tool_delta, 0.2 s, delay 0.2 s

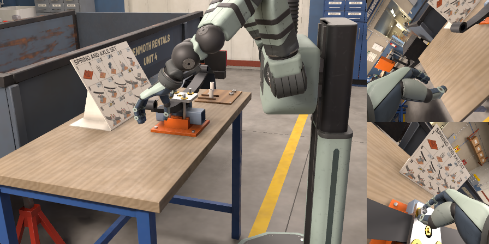R -66 446 1558, -3 100 3, -69 -4 72, 6, tips 13 27 105, 15 52 105, 5 37 53, -8 36 47. L -87 390 1114, 0 100 0, 94 0 -35, 40, tips 37 -22 103, 17 -75 105, 6 -75 107, -11 -74 102. Base. Camera 1388, -1 34 94, 100 3 0

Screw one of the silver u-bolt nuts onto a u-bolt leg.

R501500496501500491501t500499500i500501500m500500500r500500500 L499500501500500500499t500500500i500501500m500501500r500499500 B500500500
